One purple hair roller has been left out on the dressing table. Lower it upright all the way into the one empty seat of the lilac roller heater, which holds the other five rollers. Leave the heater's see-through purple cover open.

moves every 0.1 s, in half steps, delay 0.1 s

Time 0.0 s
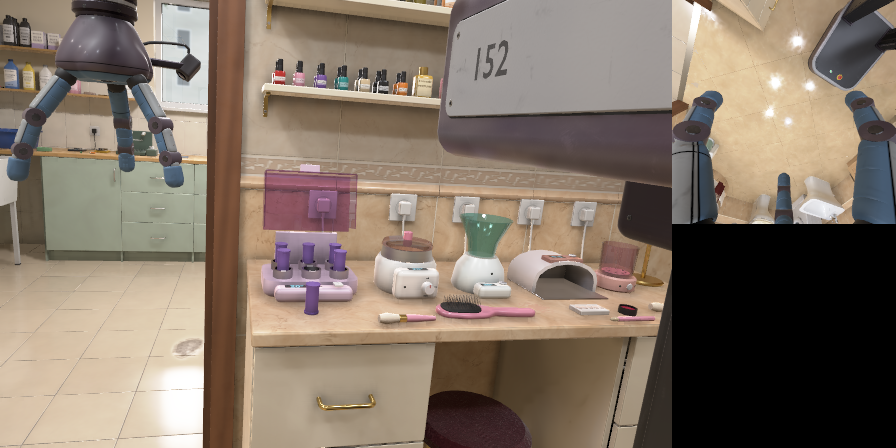C511 R437511378500600500519500402142t500418647i571541647m429541647e457449362

hold
R507500516500504500500t500506500i495497500m505497500
R520500539500512500500t500512500i490494500m510494500
R536500572500520500500t500511500i490494500m510494500
R550500599500528500500t500509499i491495499m509495499
R561500621500534500500t500506500i491495500m509495500
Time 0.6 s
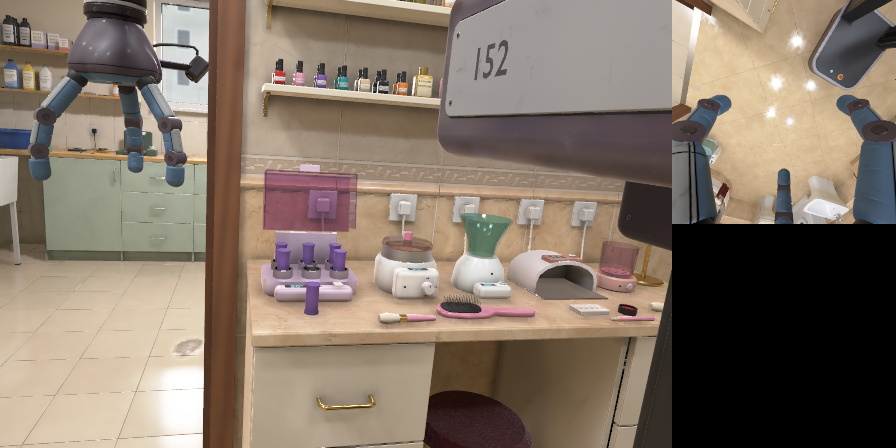C511 R440511382500600500515500401126t500429647i561535647m439535647e459449366

R565500631500538500500t500505500i490495500m510495500
R568500634500540500500t500506500i490494500m510494500
R568500636500540500500t500507500i490494500m510494500
R570500636502540500500t500508500i490494500m510494500
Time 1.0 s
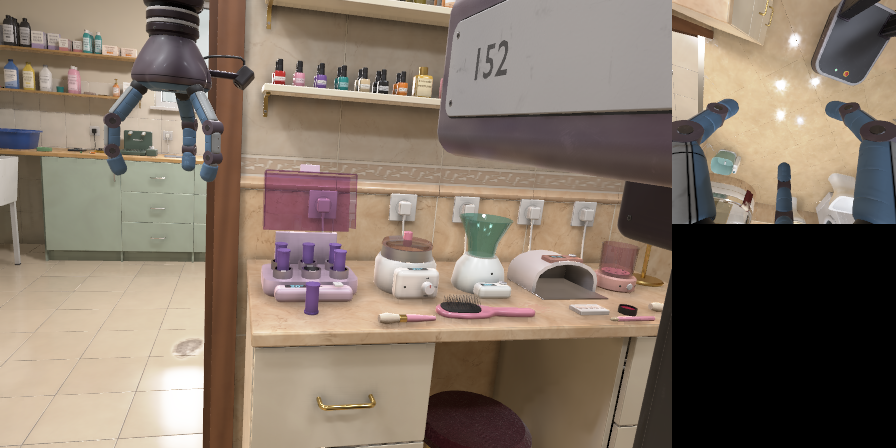C511 R449511401500600499496499400103t500437647i550529647m450529647e465449382

R570500636502538498500t500508500i490494500m510494500
R570500636502538498500t500508500i490494500m510494500
R568500636500538498500t500508500i490494500m510494500
R568500636500540500500t500508500i495497500m504497500
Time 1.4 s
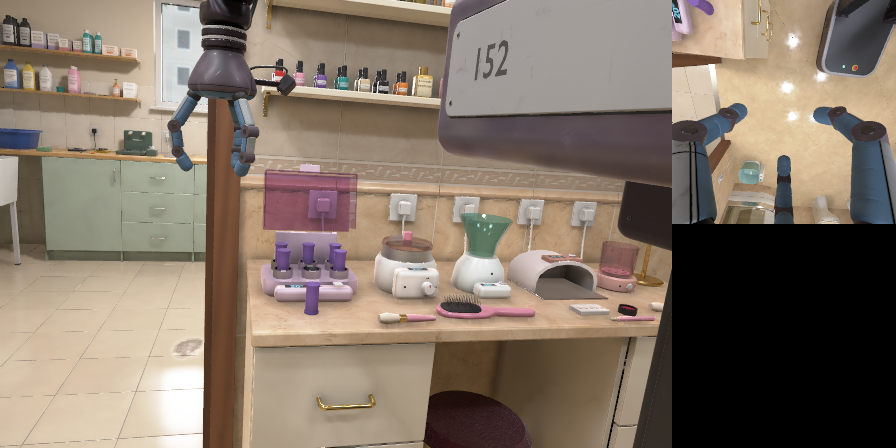C511 R459511421500600500476500403078t500447647i538522647m462522647e473449400

R568500636500540500500t500511500i495497500m505497500
R570500636502540500500t500512500
R570500636502540500500t500501499i497498499m503499499
R570500636502540500500t500507498i488493496m512493496
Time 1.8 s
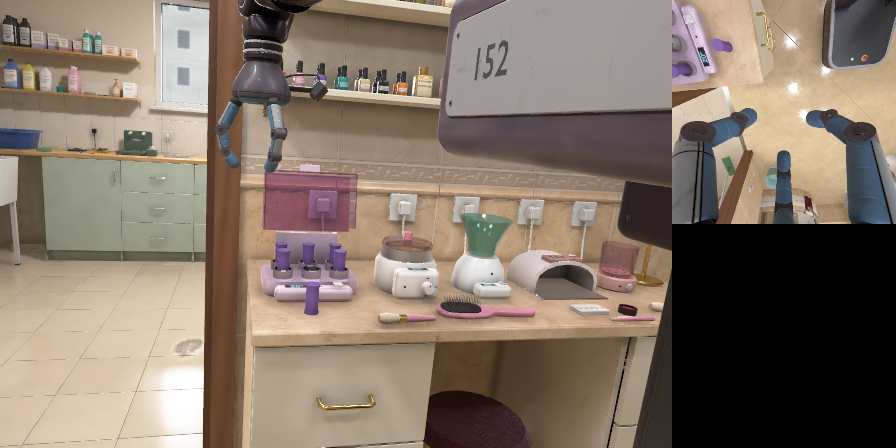C511 R470511442500600499456499410060t500459647i532518647m468518647e481449420

R570500636500540500500t500503500i499500500m501500500
R568500636500538498500t500505500i496498499m505497499
R568500636500538498500t500511498i490494497m510494497
R565500629500536498500t500501501i504502501m496502501
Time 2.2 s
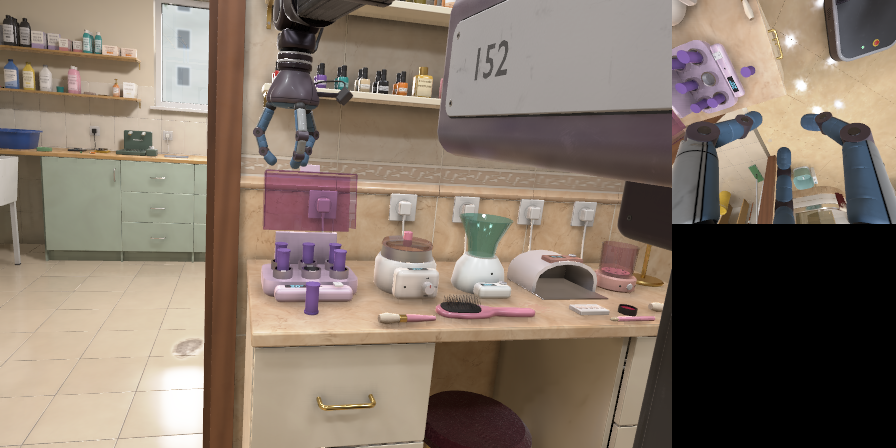C511 R480511463499600500438499421049t500464646i526515646m473515646e489449439

R559500617502534500500t500498501
R549500595502528500500
R538500574502522500500
R525500549500514500500
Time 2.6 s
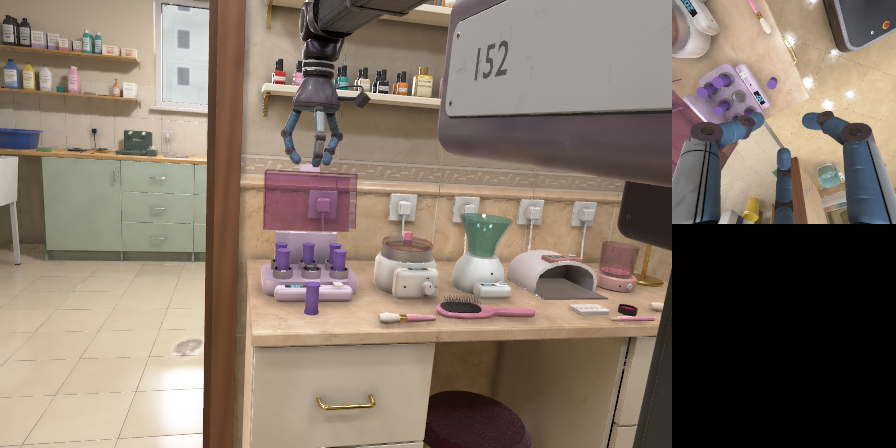C511 R489511481500600500425500434051t500465647i529517646m471517646e496449457

hold
hold
hold
hold
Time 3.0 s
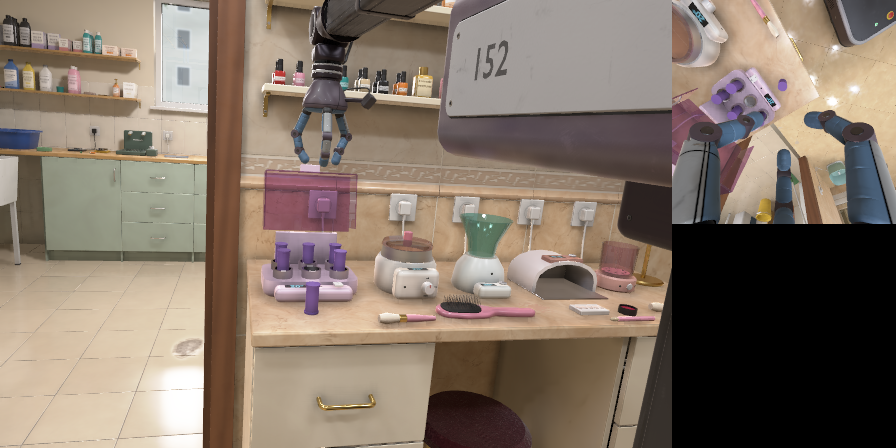C511 R493511487500600500421500438053t500465647i530517647m470517647e499449463

hold
R500506500
R500514500e498516500
R500528500e498528500
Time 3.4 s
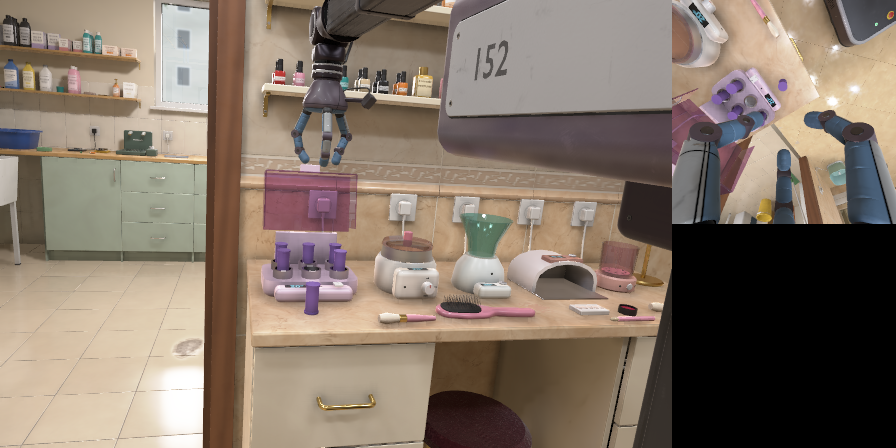C511 R493511487500600500421500438053t500465647i530517647m470517647e499449463

R500542500e498542500
R500554500e498552500
R498566500e498560500
R498576500e498562500
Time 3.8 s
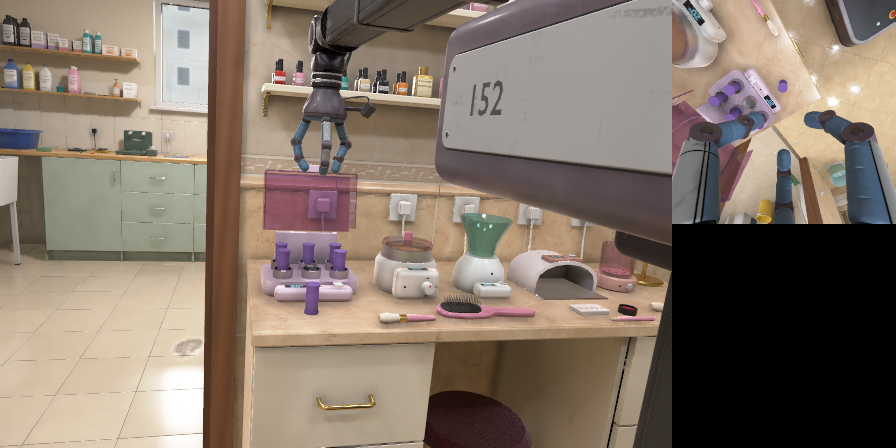C511 R493516487500600500421500438053t500465647i530517647m470517647e499455463

R500578500e498564500
R500576500e500564500
R500578500e500564498
R500578500e500564498
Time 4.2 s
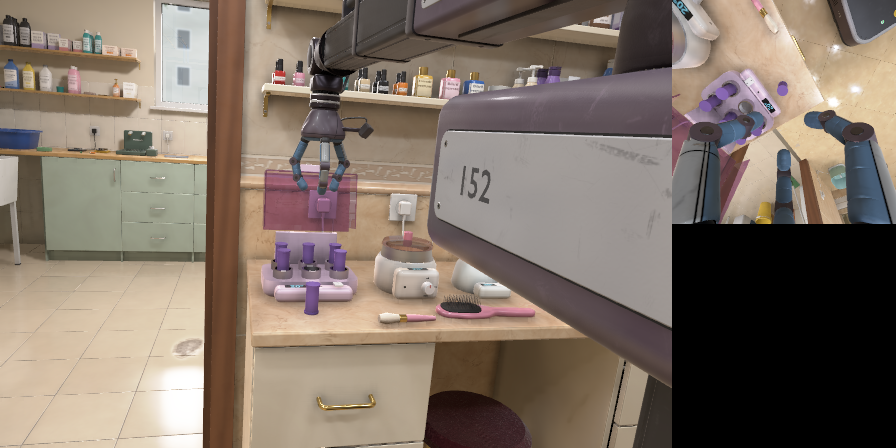C511 R493526487500600500421500438053t500465647i530517647m470517647e499464463

R500576500e500564498
R500576500e500564498
R500576500e500564498
R500578500e500564498
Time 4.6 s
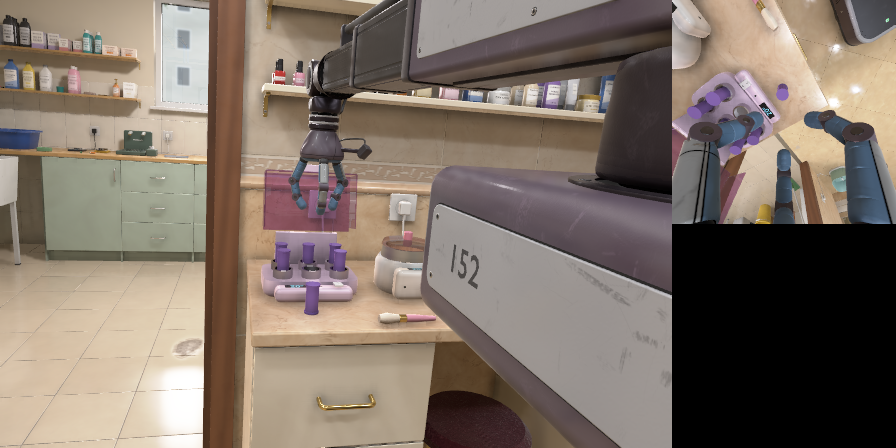C511 R493536487500600500421500438053t500465647i530517647m470517647e499474463

R500578500e500564498
R500576500e500564498
R500578500e500564498
R500578500e500564498
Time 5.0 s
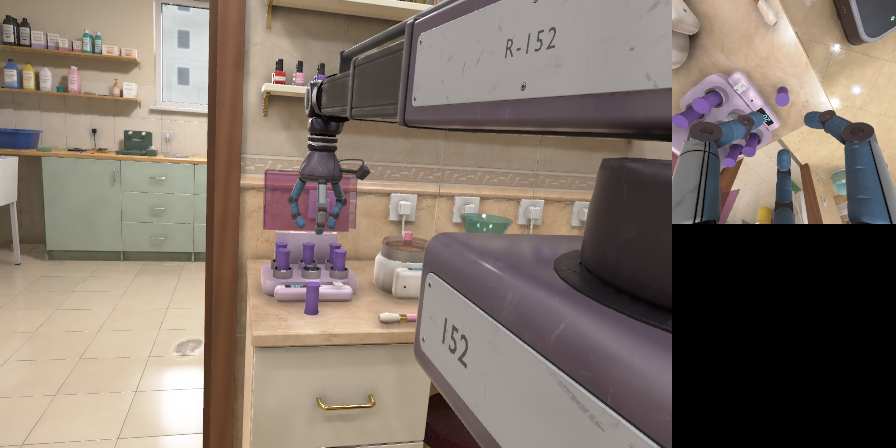C511 R493546487500600500421500438053t500465647i530517647m470517647e499484463

R500578498e500564498
R500578498e500564498
R500578498e500564498
R500576500e500564500
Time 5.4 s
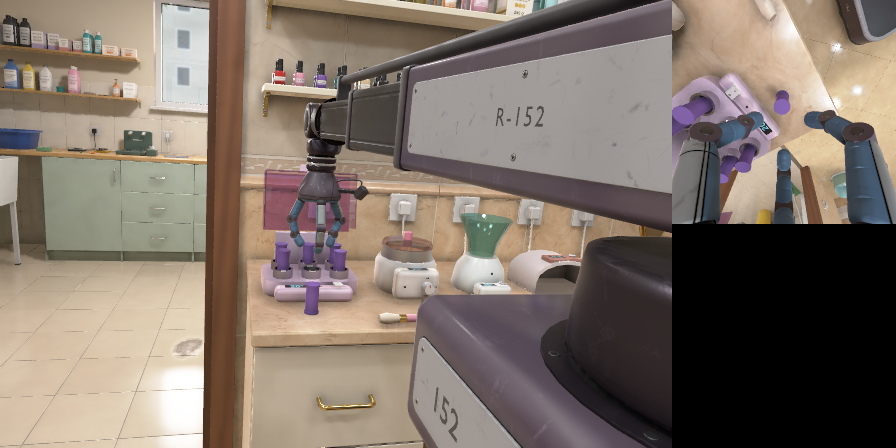C511 R493556487500600500421500438053t500465647i530517647m470517647e499494463

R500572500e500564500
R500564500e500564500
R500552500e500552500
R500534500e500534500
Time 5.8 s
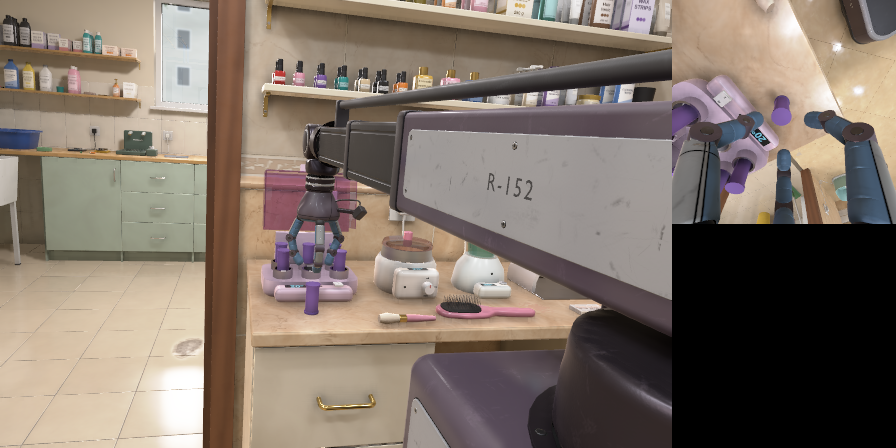C511 R493566487500600500421500438053t500465647i530517647m470517647e499504463

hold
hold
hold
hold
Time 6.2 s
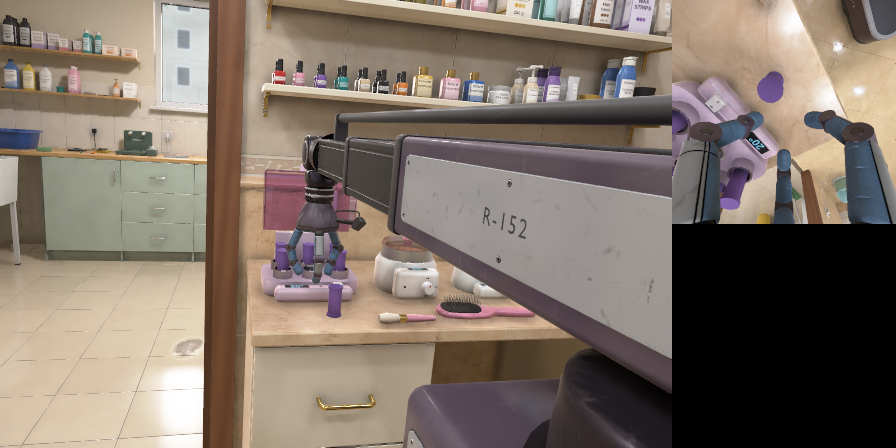C511 R493570487500600500421500438053t500465647i530517647m470517647e499509463

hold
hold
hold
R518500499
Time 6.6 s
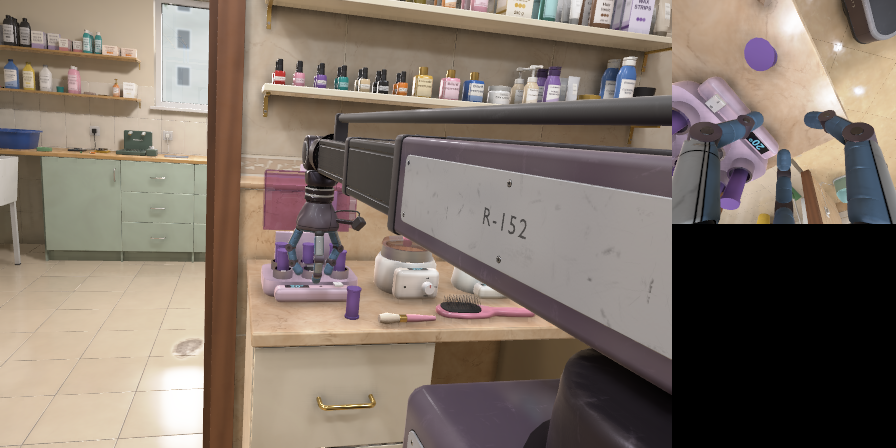C511 R493570487500600500421500438053t500465647i530517647m470517647e499509463

R540500498
R568500494
R588500493
R592500493
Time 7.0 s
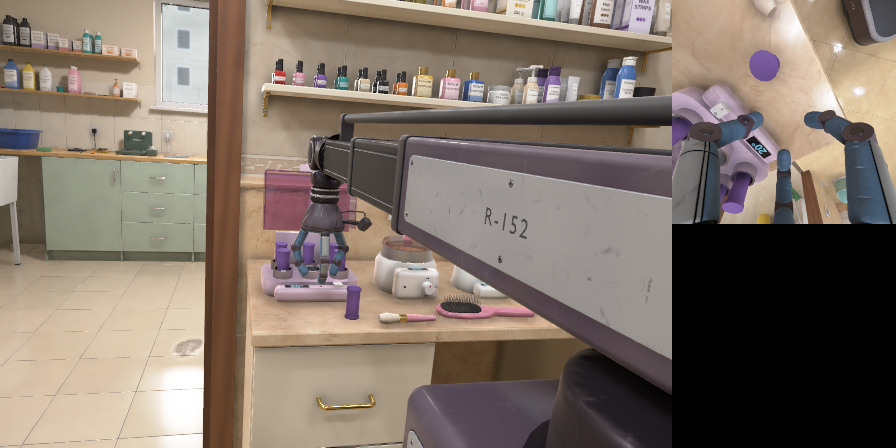C511 R497570487500600500421500438053t500465647i530517647m470517647e503509463

R586500493
R570500494
R552500497
R532500498
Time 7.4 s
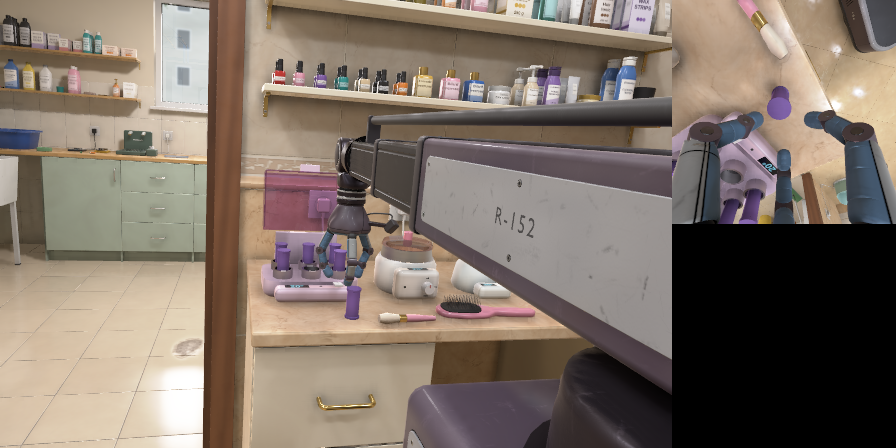C511 R510570486500600500421500438053t500465647i530517647m470517647e514509461

hold
hold
hold
hold
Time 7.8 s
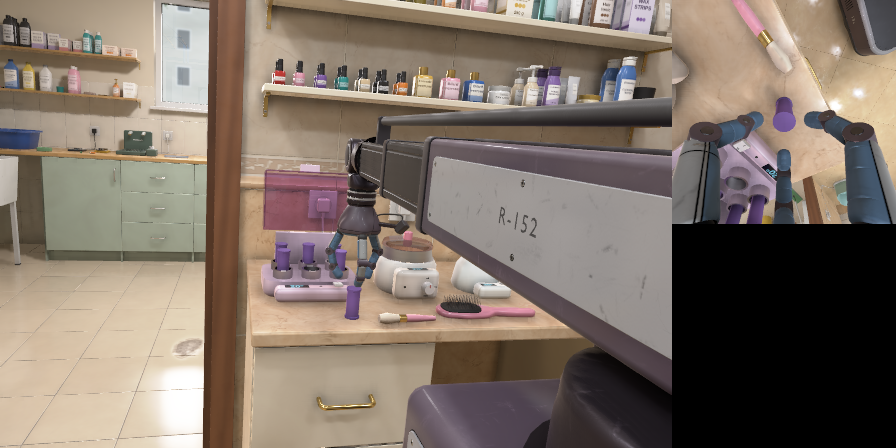C511 R514570486500600500421500438053t500465647i530517647m470517647e518509461

hold
R500510500e498510498
R500526500e498528498
R500546500e498544498
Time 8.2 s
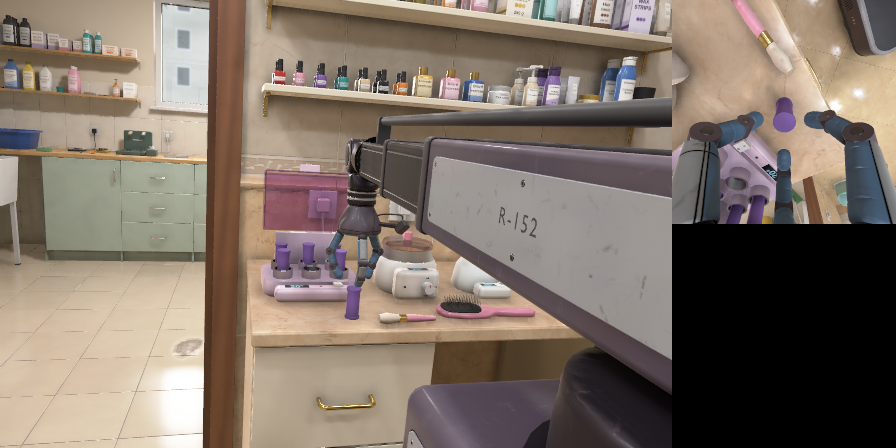C511 R514570486500600500421500438053t500465647i530517647m470517647e518509461

R500554500e498554498
R500552500e498552498
hold
hold
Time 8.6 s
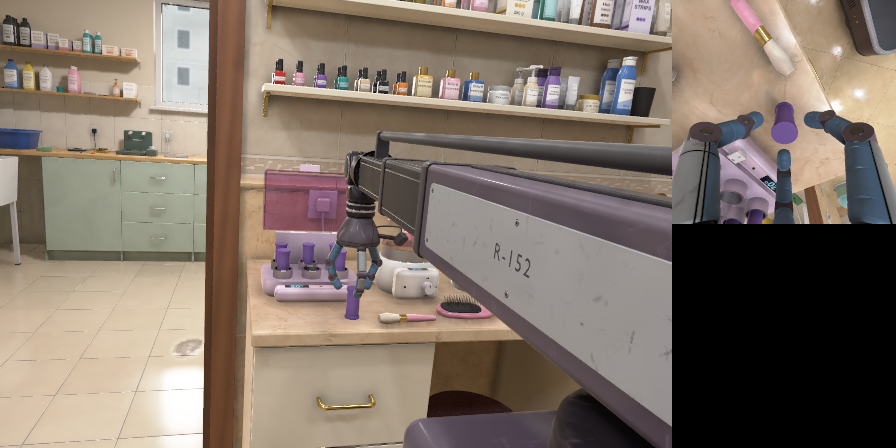C511 R514577486500600500421500438053t500465647i530517647m470517647e518516461

hold
hold
hold
Rt500505500i496498500m504498500
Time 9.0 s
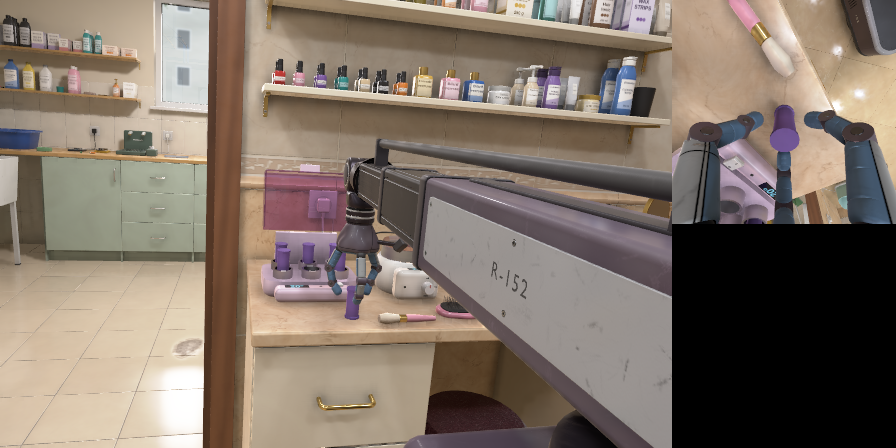C511 R514580486500600500421500438053t500465647i530517647m470517647e518518461

hold
Rt500505500i496498500m504498500
Rt500505500i496497500m504498500
Rt500505500i496497500m504498500
